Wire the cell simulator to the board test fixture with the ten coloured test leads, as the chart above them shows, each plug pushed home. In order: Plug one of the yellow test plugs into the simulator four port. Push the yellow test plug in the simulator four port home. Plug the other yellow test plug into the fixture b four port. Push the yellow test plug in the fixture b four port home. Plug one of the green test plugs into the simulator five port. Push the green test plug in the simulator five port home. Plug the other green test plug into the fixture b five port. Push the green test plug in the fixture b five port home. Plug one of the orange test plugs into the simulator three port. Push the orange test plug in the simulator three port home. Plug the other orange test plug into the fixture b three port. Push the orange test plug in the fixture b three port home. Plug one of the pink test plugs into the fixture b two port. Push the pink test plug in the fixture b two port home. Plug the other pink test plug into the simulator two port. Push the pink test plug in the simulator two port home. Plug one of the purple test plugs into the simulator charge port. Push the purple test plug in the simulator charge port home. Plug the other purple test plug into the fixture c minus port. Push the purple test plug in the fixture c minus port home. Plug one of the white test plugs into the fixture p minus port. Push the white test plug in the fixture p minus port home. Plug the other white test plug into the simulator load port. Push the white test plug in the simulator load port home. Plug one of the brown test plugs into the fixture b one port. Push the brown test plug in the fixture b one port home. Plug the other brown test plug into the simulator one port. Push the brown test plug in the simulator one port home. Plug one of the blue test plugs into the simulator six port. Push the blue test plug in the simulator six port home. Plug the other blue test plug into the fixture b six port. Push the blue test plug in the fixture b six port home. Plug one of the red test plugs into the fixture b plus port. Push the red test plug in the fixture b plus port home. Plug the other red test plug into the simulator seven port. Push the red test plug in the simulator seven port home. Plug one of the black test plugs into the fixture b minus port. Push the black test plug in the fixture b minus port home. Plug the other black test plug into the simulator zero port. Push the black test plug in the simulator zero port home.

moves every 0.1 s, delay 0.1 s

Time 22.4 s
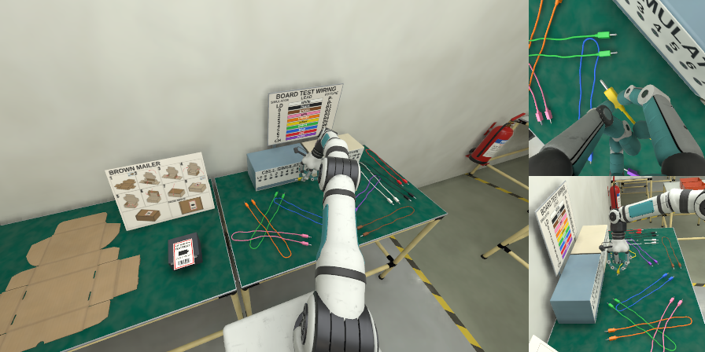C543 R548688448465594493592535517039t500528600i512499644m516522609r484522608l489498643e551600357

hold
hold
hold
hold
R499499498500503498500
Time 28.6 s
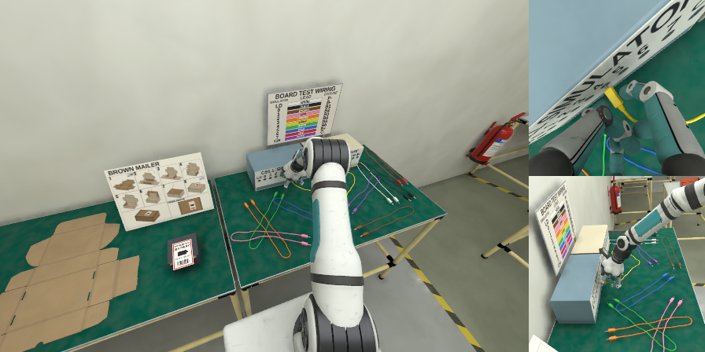C543 R532699460486587547524549416039t500528600i518495647m516522609r484522608l482494646e538581351

R502501492501495501500
R501500494501496500500
R501500496
hold
hold
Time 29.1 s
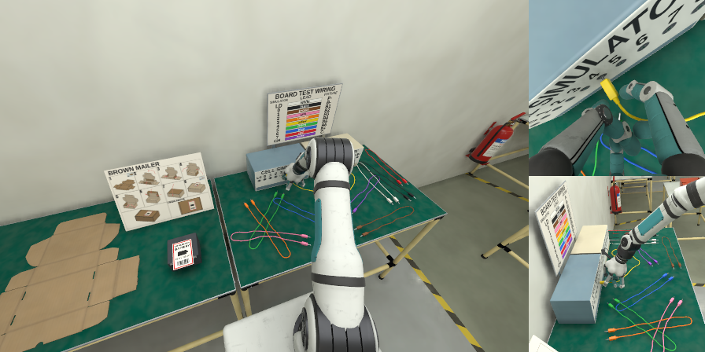C543 R533700458483587547528550418039t500528599i518495647m516522609r484522608l482494646e539580350

hold
Ri491502497l509503497
Ri487503493l512504493
Ri487504493l512504493
Ri488504492l512504493
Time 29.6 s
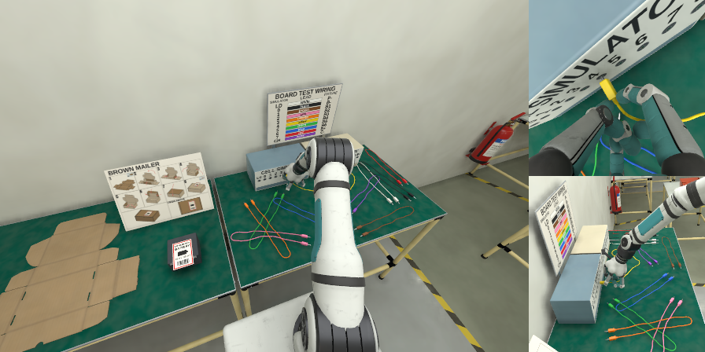C543 R533700458483587547528550418039t500528600i510497643m516522609r484522608l490497643e539580350

Ri488503492l512503492
hold
hold
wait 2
R500498501
R499498504
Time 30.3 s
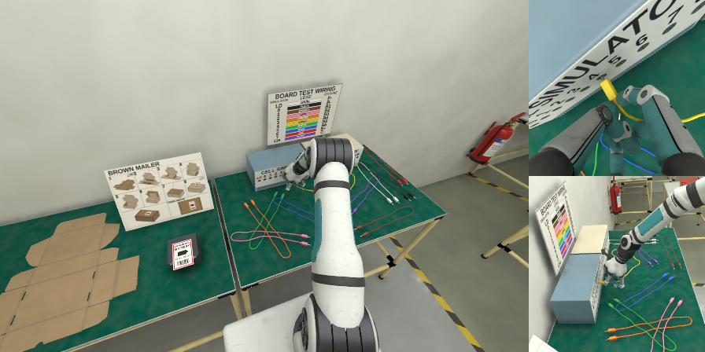C543 R533700458483587547528550418039t500528600i510498643m516522609r484522608l490498643e539580350

R498498507
R497498509
R496497509
R496497509
R497497509i488494494l512495494
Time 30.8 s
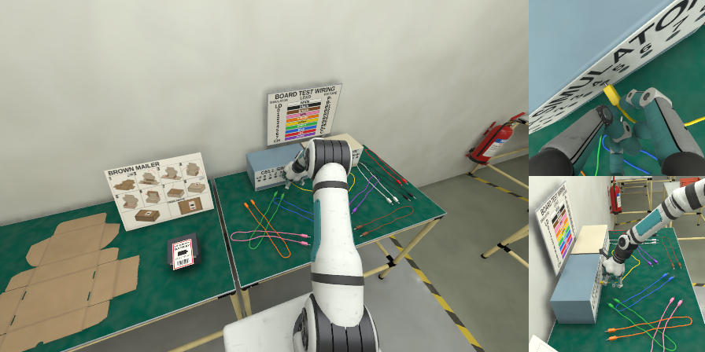C543 R532700461483587546528549418039t500528599i510505641m516522609r484522608l490505641e538582352

R497496508i488493495l511493495
R497495507i489492496
R497496507
hold
R498498506
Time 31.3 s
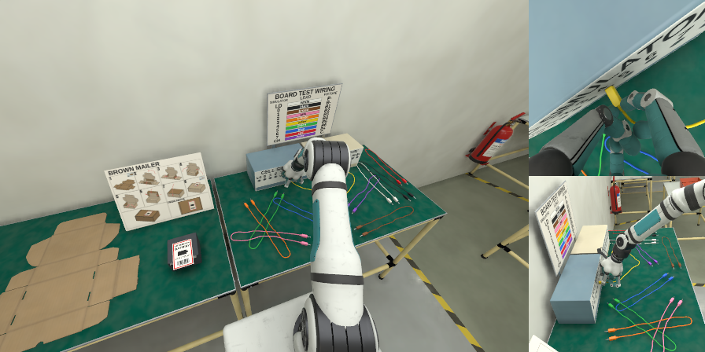C543 R531699463483587546528549418039t500528600i510507641m516522609r484522608l490506640e538583353

R498500506
R498501504
R500500501
R501500497
R502499494
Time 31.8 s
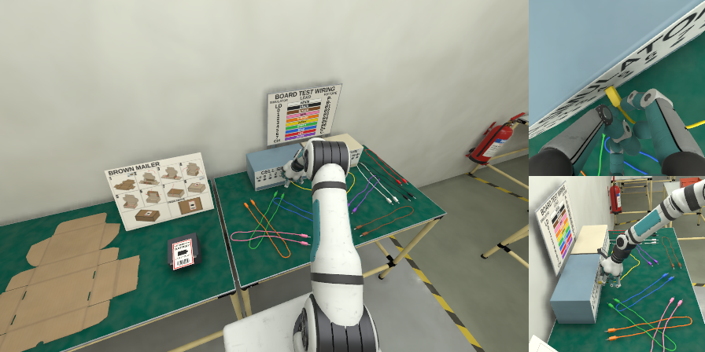C543 R531699463483587547528550418039t500528599i510506641m516522609r484522608l490505640e538584353

R502499493
R502498495
R501498497
hold
hold
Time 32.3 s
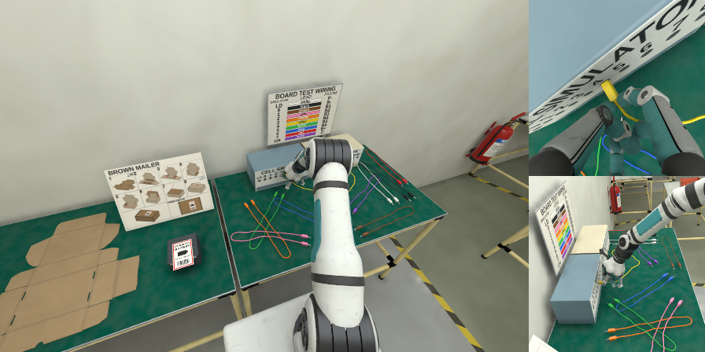C543 R532700460483587547528550418039t500528599i510499643m516522609r484522608l490498642e539581351

Ri506498500l494498500
hold
hold
Ri506498500l493498501
Ri504497502l495498503
Ri502497503l498499503
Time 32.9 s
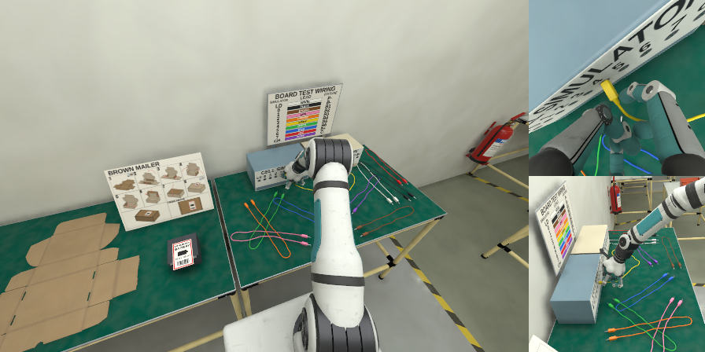C543 R532699460483587547528550418039t500528600i517497643m516522609r484522608l483496642e539581351

Ri499499502l502500502
Ri499499502l502500502
Rl501499501
Rl500499501
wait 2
R501496496
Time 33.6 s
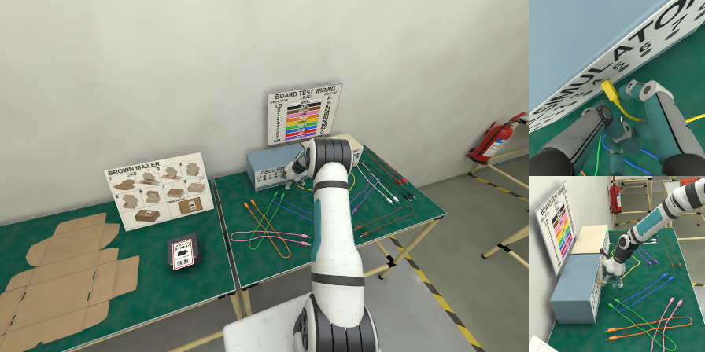C543 R532699460483587547528550418039t500528599i518494646m516522609r484522608l483494646e539581351

R503491491
R505481485
R507475480
R506477483
R503485489
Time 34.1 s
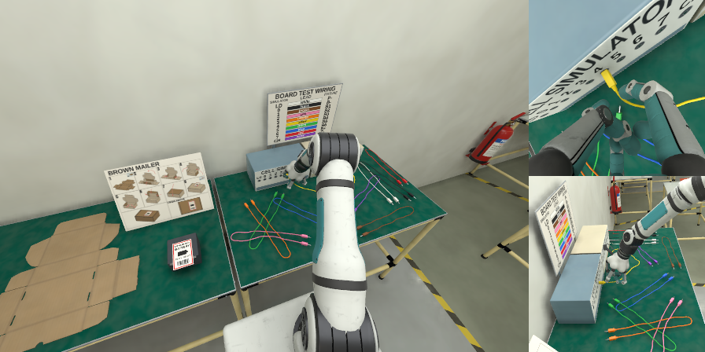C543 R535691453483586547528550418039t500528599i518494646m516522609r484522608l483494646e540571345

R501493495
hold
Rt500500501
hold
hold
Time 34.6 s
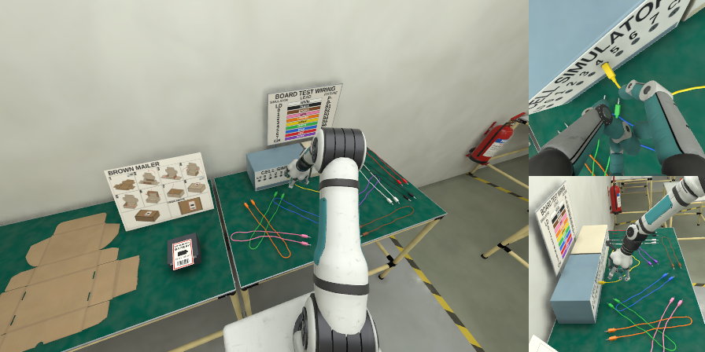C543 R535689452483587547528550418039t500528600i518494646m516522609r484522608l483494646e540570344

B500495500
B500487500
Rt500500499 B500478500
B500469500
B500461500
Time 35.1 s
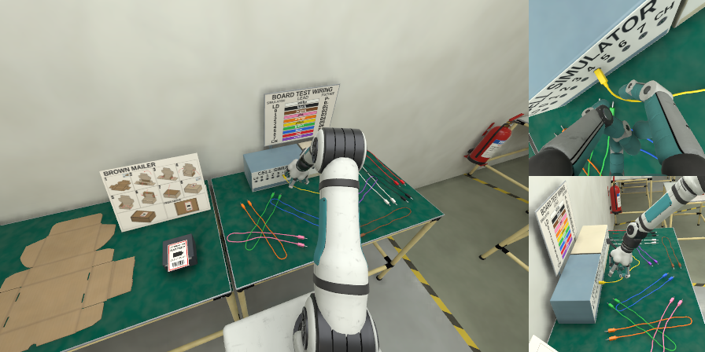C543 R536689452483587547528550418039t500528600i518494646m516522609r484522608l483494646e541570344

B500454500
B500447500
Rt500500501 B500441500
B500437499
B499434499
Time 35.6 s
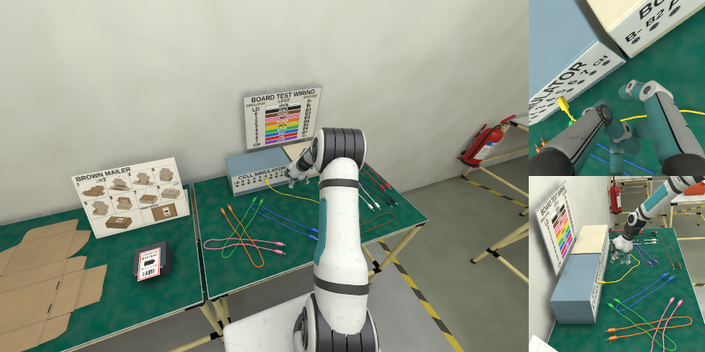C543 R535689452483587547528550418039t500528600i518494646m516522609r484522608l483494646e540570344

B499432500
Rt500500499 B500431500
B500432499
B500433499
B500436500
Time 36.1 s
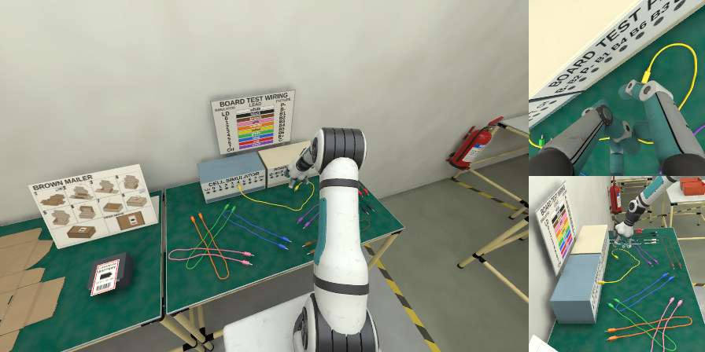C543 R535689452483587547528550418039t500528600i518494646m516522609r484522608l483494646e536570342

Rt500500501 B500440500
B499445500
B500451500
R499498498 B500458500
B500466500
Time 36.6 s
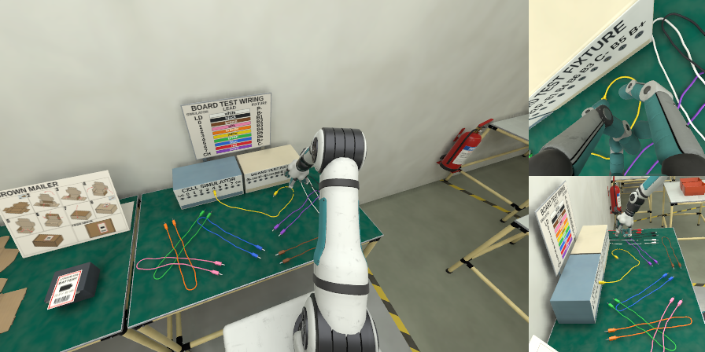C543 R535689452483587547528550418039t500528601i518494646m516522609r484522608l483494646e537570343

Rt500500499 B500474500
B500483499
hold
hold
hold
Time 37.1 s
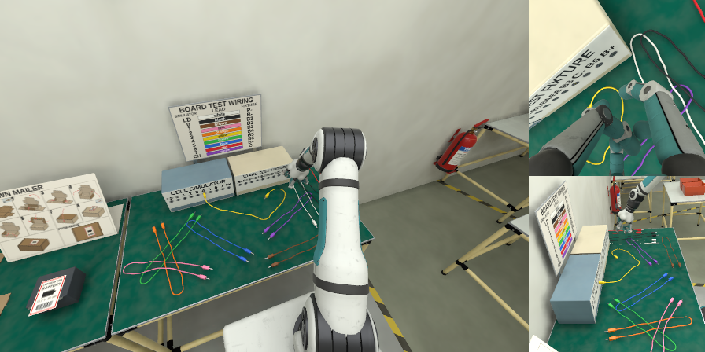C543 R534689451483587547528550418039t500528599i518494646m516522609r484522608l483494646e539570343

Rt500500501
hold
hold
hold
Rt500500499
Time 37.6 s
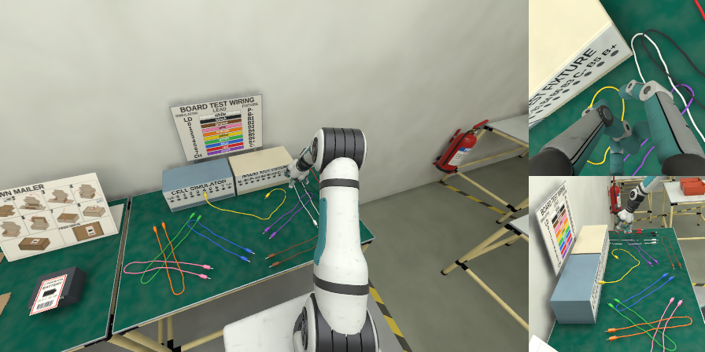C543 R535689452483587547528550418039t500528600i518494646m516522609r484522608l483494646e540570344

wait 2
R496499499500499500500
R489499498500497500500t500500501
R474501497500494500500
R460506496500491500500
R454517495501489499500
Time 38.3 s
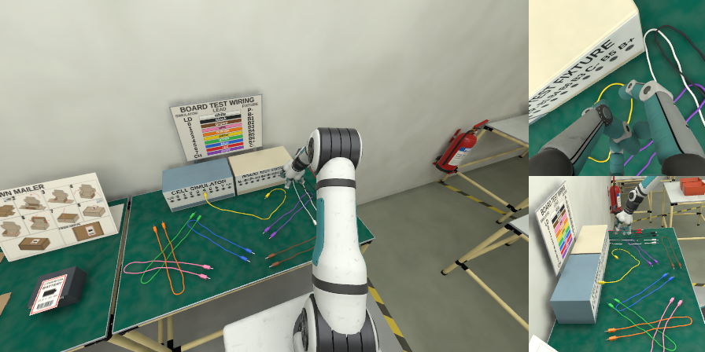C543 R527689451480587546533550420039t500528600i518494646m516522609r484522608l483494646e537570344

R457528495501489499500
R471537497500493500500t500500499
R485539498500496501500
R495528498
R500513499
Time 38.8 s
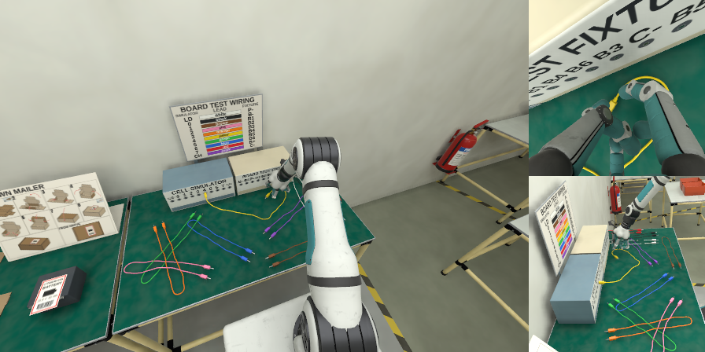C543 R510708449474587543545550426039t500528599i518494646m516522609r484522608l483494646e530581350

R501504499
Rt500500501
hold
hold
R498499498501496500500
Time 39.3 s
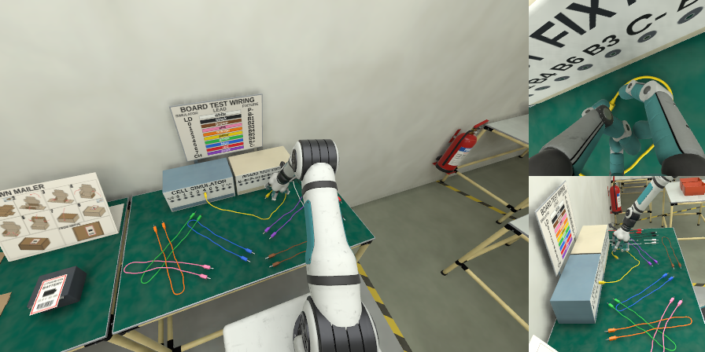C543 R510709449474587543544550426039t500528600i518494646m516522609r484522608l483494646e530582351

R494499495501491501500t500500499
R487499491502481502500
R481499489503472503500
R482499490503474503500
R486499493502480503500t500500501
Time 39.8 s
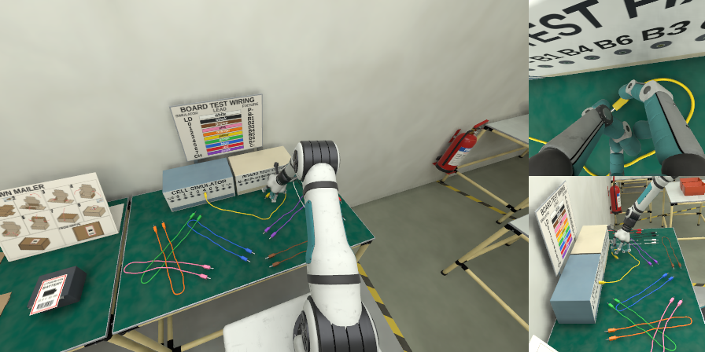C543 R502709445457584534566554448039t500528599i518494646m516522609r484522608l483494646e532584352

R492500495501488502500
hold
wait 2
Rt500500499
hold
hold
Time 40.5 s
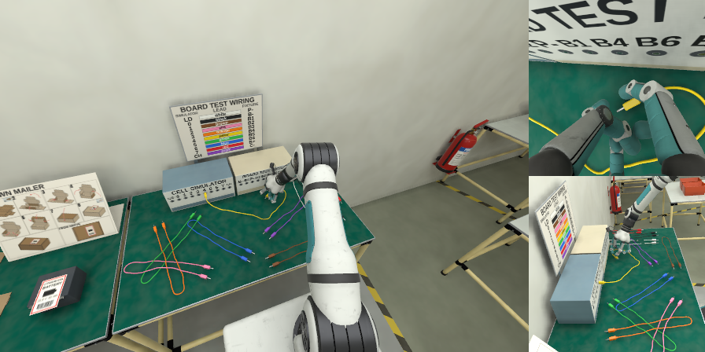C543 R500709444453583530570556455039t500528600i518494646m516522609r484522608l483494646e532585353

R500500499
R500504499t500500501
R500508499
R501512499
R501514499
R500512500
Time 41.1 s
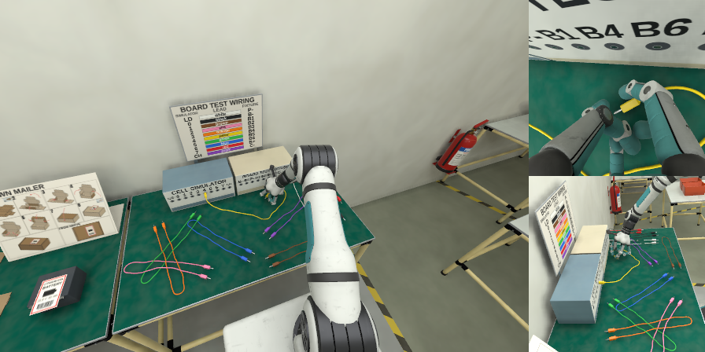C543 R500714444453583530570556455039t500528601i518494646m516522609r484522608l483494646e532588354

R500508499t500500499
R501504498
R502500497
R505499495
R508499493
